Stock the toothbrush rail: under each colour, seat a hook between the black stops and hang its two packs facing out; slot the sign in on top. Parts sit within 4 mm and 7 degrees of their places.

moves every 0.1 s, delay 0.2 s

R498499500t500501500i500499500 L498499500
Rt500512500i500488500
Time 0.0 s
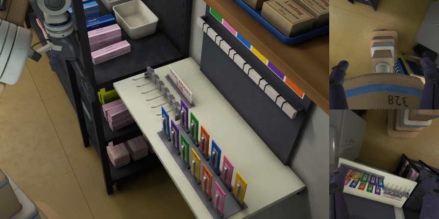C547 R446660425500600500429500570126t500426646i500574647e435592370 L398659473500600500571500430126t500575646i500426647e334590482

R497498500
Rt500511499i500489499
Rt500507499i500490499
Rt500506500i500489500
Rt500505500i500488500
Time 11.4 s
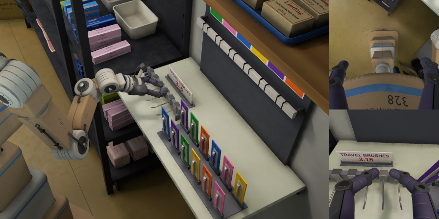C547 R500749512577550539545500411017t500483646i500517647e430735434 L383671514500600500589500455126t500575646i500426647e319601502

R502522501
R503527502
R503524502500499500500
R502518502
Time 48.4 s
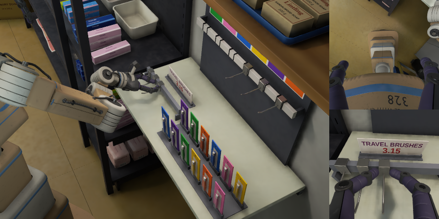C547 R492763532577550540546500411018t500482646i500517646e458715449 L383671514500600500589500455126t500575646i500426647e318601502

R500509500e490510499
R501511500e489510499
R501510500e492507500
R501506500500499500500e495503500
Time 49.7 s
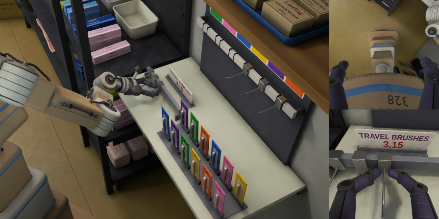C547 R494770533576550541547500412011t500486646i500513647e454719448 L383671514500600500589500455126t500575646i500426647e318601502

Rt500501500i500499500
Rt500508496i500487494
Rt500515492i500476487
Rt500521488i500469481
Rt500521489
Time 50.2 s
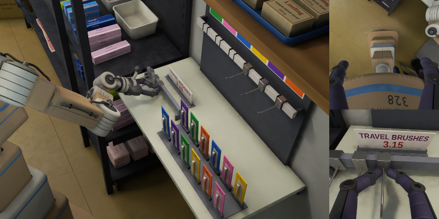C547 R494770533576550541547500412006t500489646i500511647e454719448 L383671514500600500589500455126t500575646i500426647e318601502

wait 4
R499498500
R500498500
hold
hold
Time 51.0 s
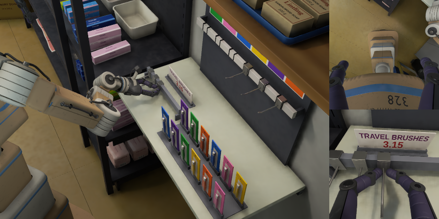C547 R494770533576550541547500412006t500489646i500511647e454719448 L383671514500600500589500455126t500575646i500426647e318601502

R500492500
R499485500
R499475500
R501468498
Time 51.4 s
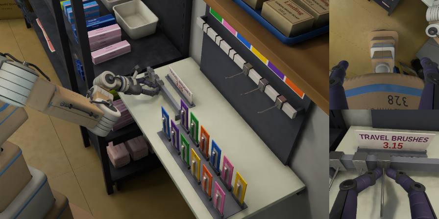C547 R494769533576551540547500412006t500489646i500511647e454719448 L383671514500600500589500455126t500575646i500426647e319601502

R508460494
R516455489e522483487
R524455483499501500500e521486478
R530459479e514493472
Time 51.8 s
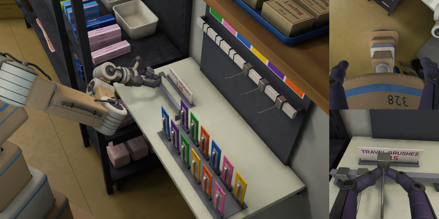C547 R496755532576551541547500412006t500489646i500511647e459715446 L383671514500600500589500455126t500575646i500426647e318601502

R532461477e507500470
R533460477e500506473
R532460478e492512480
R534458477e486515489
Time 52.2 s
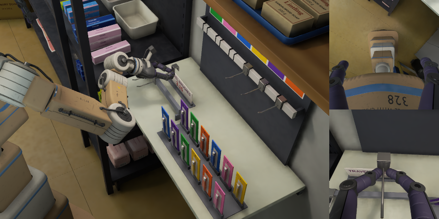C547 R509739523576551540547499411006t500489646i500511647e466711435 L383671514500600500589500455126t500575646i500426647e318601502

R535459477e484516500
R535459477e484514511
R536460477e488509521
R537461479e495500527
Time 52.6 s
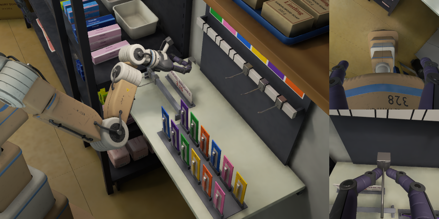C547 R523723514576552540547499412006t500489646i500511647e461717430 L383671514500600500589500455126t500575646i500426647e318601502

R538468487500501500500e505490528
R539475496e514481524
R538483504e518476518
R536488509e519474514
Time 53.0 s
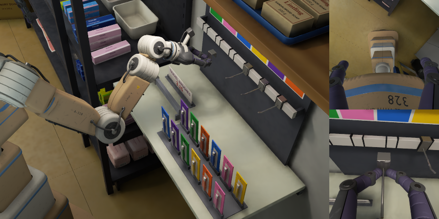C547 R539709507576552539547499412006t500489646i500511647e458718440 L383671514500600500589500455126t500575646i500426647e318601502

R526493509
R517495507
R507497503
R501497500
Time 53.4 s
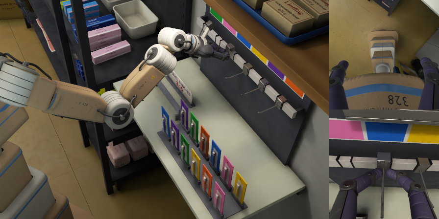C547 R553706511576552539546499411006t500489646i500511647e464709447 L383671514500600500589500455126t500575646i500426647e318601502

hold
hold
R500498500500500501500
R502499500
R502500500500500501500
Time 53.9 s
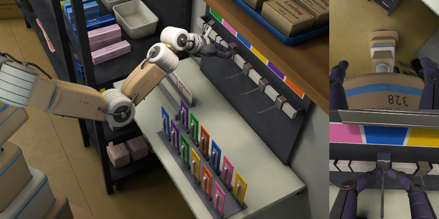C547 R554706511576552539546499411006t500489646i500511647e465707448 L383671514500600500589500455126t500575646i500426647e318601502

R502501500
R500503500
R499505500
R498508500
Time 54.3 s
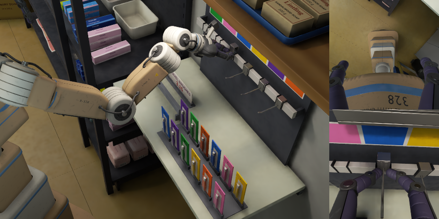C547 R556707512575553539546500411006t500489646i500511647e466706449 L383671514500600500589500455126t500575646i500426647e318601502

R498510499
R498509499
R498507499
hold
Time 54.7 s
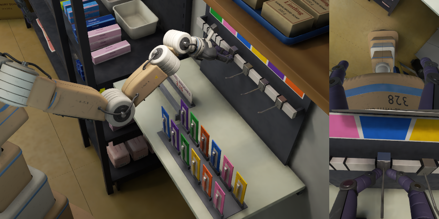C547 R556711512575553539546500411006t500489646i500511647e465707448 L383671514500600500589500455126t500575646i500426647e318601502

hold
hold
hold
R498498499t500515492i500477487
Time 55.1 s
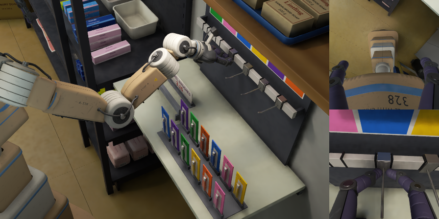C547 R556713512575553539546500411006t500489646i500511647e465708447 L383671514500600500589500455126t500575646i500426647e318601502

Rt500503497i500493495
Rt500495500i500505499
Rt500494501i500507500
R497498499t500493501i500508501
Rt500497501i500504501
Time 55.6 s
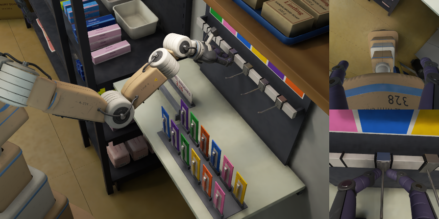C547 R556713512575553539546500411008t500487645i500512646e465708447 L383671514500600500589500455126t500575646i500426647e318601502

Rt500499500
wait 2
R495492498
R490486496
R478482495
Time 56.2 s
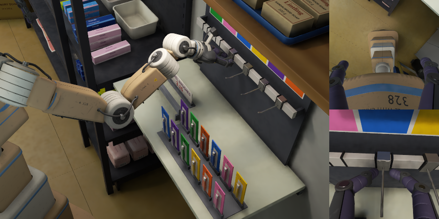C547 R556713512575553539546500411019t500482646i500517647e465709447 L383671514500600500589500455126t500575646i500426647e318601502

R466482496
R454488500
R447497504
R445506509
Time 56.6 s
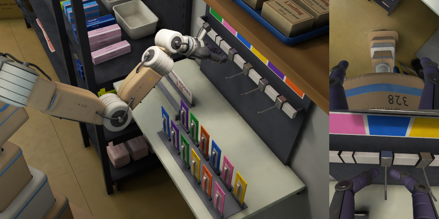C547 R548707510575553539546500411019t500482646i500517647e462712446 L383671514500600500589500455126t500575646i500426647e318601502

R448514513
R454524518500500500500
R460532522
R464536524
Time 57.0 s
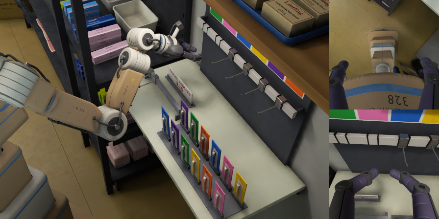C547 R526709514576552539546500411019t500482646i500517647e460717439 L383671514500600500589500455126t500575646i500426647e318601502

R465538525
R466539525501499499500
R466539524
R465539523e495497529
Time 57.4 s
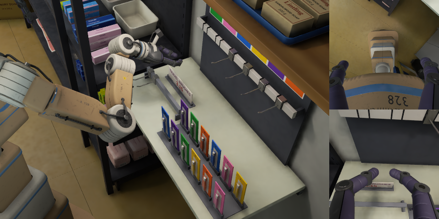C547 R511724524576552539546500411019t500482646i500517647e467710436 L383671514500600500589500455126t500575646i500426647e318601502

R463540524e485506535
R465538524500500500500e477513535
R467539522500500499500e472516532
R475539516e469521523
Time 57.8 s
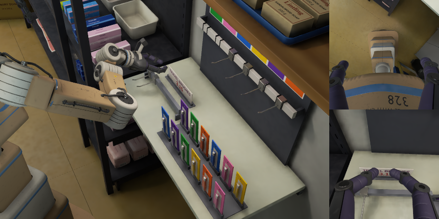C547 R498741534576551540546500411019t500482646i500517647e466706447 L383671514500600500589500455126t500575646i500426647e318601502

R483538509
R490531503
R496519500
R498509500
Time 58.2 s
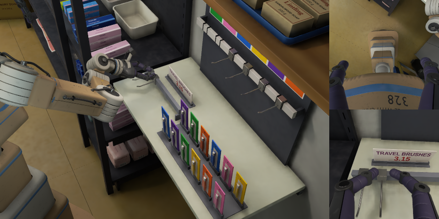C547 R488758542577550539546500411019t500482646i500517647e455714457 L383671514500600500589500455126t500575646i500426647e318601502

hold
hold
hold
R499501499
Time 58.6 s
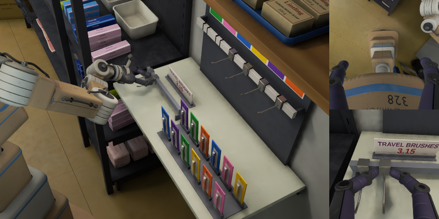C547 R487764542577550540546500411019t500482646i500517647e451716458 L383671514500600500589500455126t500575646i500426647e318601502

R500505499
R501509499500499500500
R501511500e489508499
R501510500e487509500
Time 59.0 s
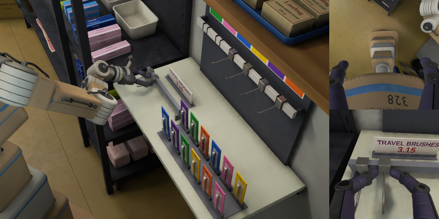C547 R488765542577550540546500411019t500482646i500517647e451717458 L383671514500600500589500455126t500575646i500426647e318601502

R501506500e490506501
R500502499
hold
hold
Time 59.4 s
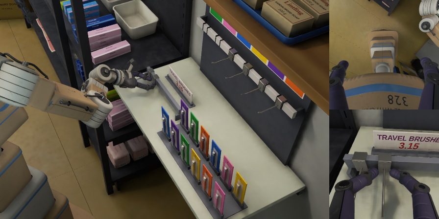C547 R489770543576550540547500412019t500482646i500517647e447720457 L383671514500600500589500455126t500575646i500426647e318601502

Rt500505500i500495500
hold
Rt500505500i500494500
Rt500505500i500494500
Rt500505500i500494500
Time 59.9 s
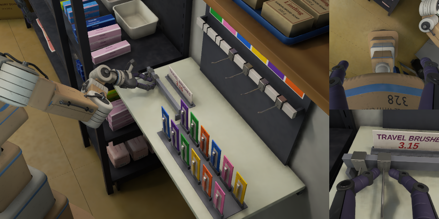C547 R489770542576550540547500412012t500486646i500514647e447720457 L383671514500600500589500455126t500575646i500426647e318601502

Rt500505500i500494500
Rt500505498i500492497
Rt500513493i500481490
R499499500t500520489i500470482
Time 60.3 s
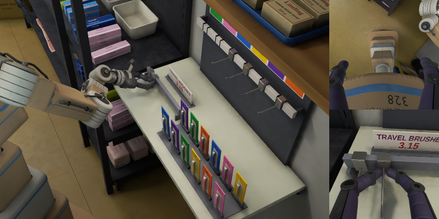C547 R489770542576550540547500412006t500489647i500511648e447720457 L383671514500600500589500455126t500575646i500426647e318601502

Rt500522488i500468480
Rt500522488
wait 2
R499492499
R499486499
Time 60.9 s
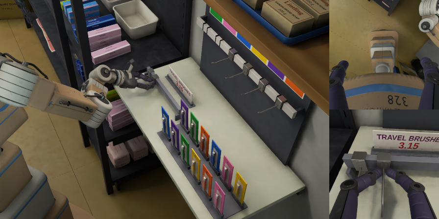C547 R489770542577550540547500412005t500489647i500511648e447720457 L383671514500600500589500455126t500575646i500426647e319601502

R499477500
R500470500
R505461497
R512457493
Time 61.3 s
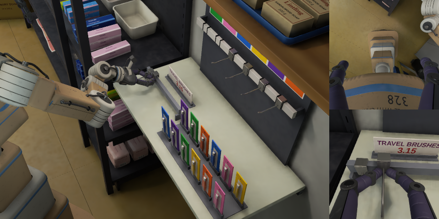C547 R489764543576550540547500412005t500489647i500511648e449719457 L383671514500600500589500455126t500575646i500426647e319601502

R520456489e524485487
R526458486e522487482
R530458484500501500500e518492480
R531459483e512497481
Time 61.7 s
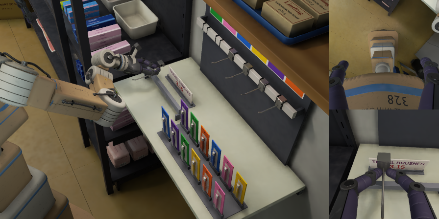C547 R495747539576550540547500412005t500489647i500511648e458713453 L383671514500600500589500455126t500575646i500426647e318601502

R531458483e507500483
R531458483500500500500e501503487
R531458483e498505492
R531459484
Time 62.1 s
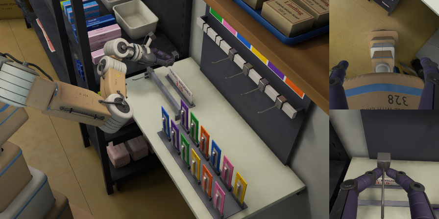C547 R509730532576551540546500411005t500489647i500511648e464711445 L383671514500600500589500455126t500575646i500426647e318601502

R533460486
R535462488
R536469494500501500500
R536477501
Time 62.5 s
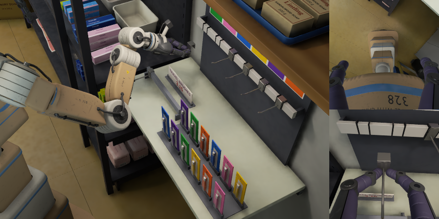C547 R523714526576552540547500412005t500489647i500511648e462713444 L383671514500600500589500455126t500575646i500426647e318601502

R535484508
R532490511
R524494510
R514496507
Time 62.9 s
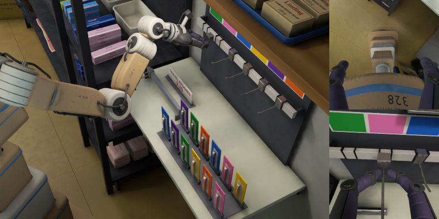C547 R538707528576552539546500411005t500489647i500511648e462709453 L383671514500600500589500455126t500575646i500426647e318601502

R506497503
hold
hold
hold
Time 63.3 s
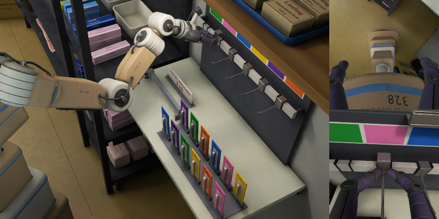C547 R544706530576552539546500411005t500489647i500511648e463704457 L383671514500600500589500455126t500575646i500426647e318601502

R501498500
R503498501499501501500
R503499501
R501501501
R500503500
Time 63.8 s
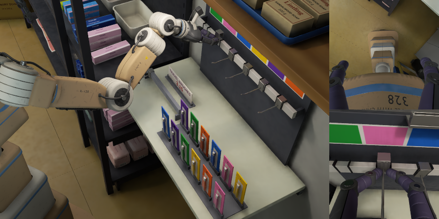C547 R545706531576552539546499411005t500489647i500511648e463703458 L383671514500600500589500455126t500575646i500426647e318601502

R499505499
R499508499
R499511499
R498509499
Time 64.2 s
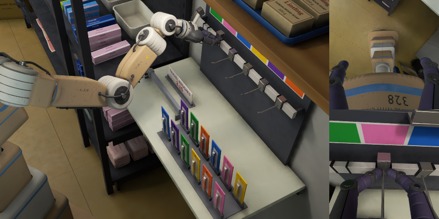C547 R546708531576553538545499411005t500489646i500511648e463703459 L383670514500600500589500455126t500575646i500426647e318601502

R498507499
R498503499
hold
hold
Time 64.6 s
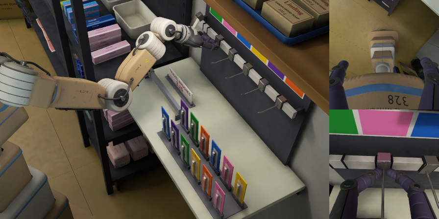C547 R546712531576553538545499411005t500489646i500511648e462705458 L383671514500600500589500455126t500575646i500426647e318601502

Rt500519489i500471482
Rt500510495i500484491e502498499
Rt500498498i500500497
R498498499t500494500i500506499
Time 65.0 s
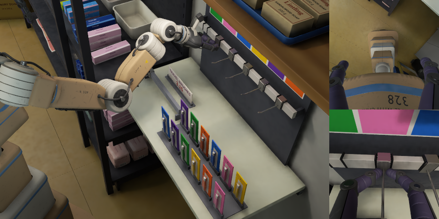C547 R546713531576553538545499411006t500489646i500511648e462705458 L383671514500600500589500455126t500575646i500426647e318601502

Rt500493500i500507500
hold
Rt500498500i500503500
R498498499i500501500
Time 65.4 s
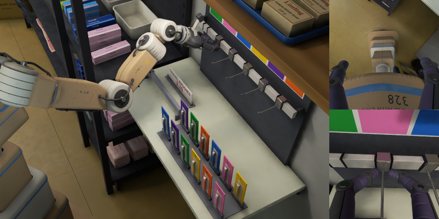C547 R546713531576553538545499411016t500483646i500516646e463705457 L383671514500600500589500455126t500575646i500426647e318601502

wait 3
R495493498
R490487496
R480482494
R470481494
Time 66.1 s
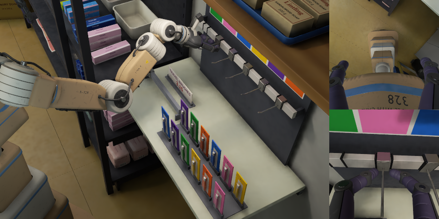C547 R545712531576553538545499411019t500482646i500517646e463705457 L383671514500600500589500455126t500575646i500426647e318601502

R458487496
R450496499
R447505504
R449513507500500500500
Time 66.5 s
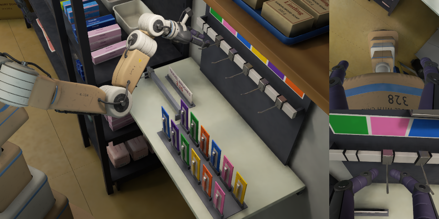C547 R534706529576552538545499411019t500482646i500517646e462708453 L383671514500600500589500455126t500575646i500426647e318601502

R455524511
R461533515500500500500
R465538518
R468538518500499500500
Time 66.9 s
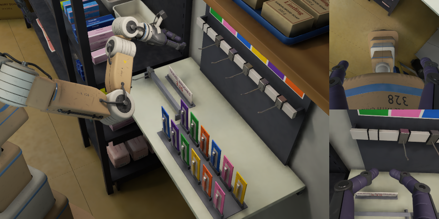C547 R514712532576552539545499411019t500482646i500517646e465708448 L383671514500600500589500455126t500575646i500426647e318601502

R468538519501499500500
R467539519501499499500e490501517
R467539519e486503520
R468539519
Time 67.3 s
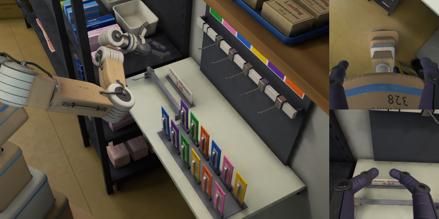C547 R501729540576551539546500411019t500482646i500517646e464706452 L383671514500600500589500455126t500575646i500426647e318601502

R469540518
R470540516500499500500
R478538511e467519514
R486537506e467520509
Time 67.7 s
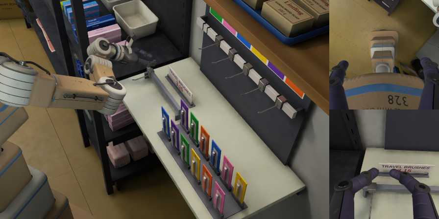C547 R489746548577550539546499411019t500482646i500517646e457709461 L383671514500600500589500455126t500575646i500426647e318601502

R492529502e475515505
R497518500
R499507499
hold
